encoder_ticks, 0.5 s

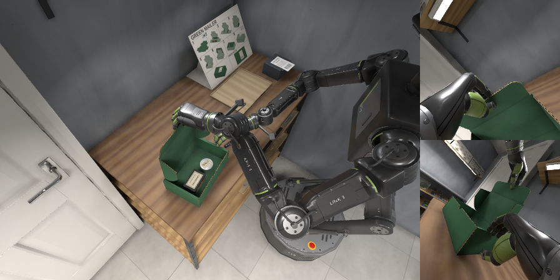R joints 51 13 -79 82 -23 -18 77, 543 158 929, 46 52 -71, 47 54 70, 41, tips 15 19 124, 21 77 126, 4 74 125, -12 75 122, -27 77 109. L joints 60 46 -38 96 37 -58 30, 657 268 1151, 53 -5 -85, -84 10 -53, 0, tips 15 -37 124, 21 -50 125, 4 -51 124, -13 -50 122, -29 -53 111. Torso joints 465. Base. Camera 367 703 1770, 23 -53 -82, -92 -40 0
2626,2197,1153,2983,1790,1840,2920,41,15,19,124,21,77,126,4,74,125,-12,75,122,-27,77,109,2733,2568,1610,3144,2466,1385,2391,0,15,-37,124,21,-50,125,4,-51,124,-13,-50,122,-29,-53,111,465,0,0,2048

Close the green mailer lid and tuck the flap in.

2630,2193,1135,2966,1804,1839,2917,26,15,19,124,21,50,120,4,74,125,-12,75,122,-27,77,109,2481,2576,1725,3253,2149,1630,2565,1,18,-57,117,20,-40,121,4,-49,123,-12,-46,120,-27,-47,109,465,0,0,2048
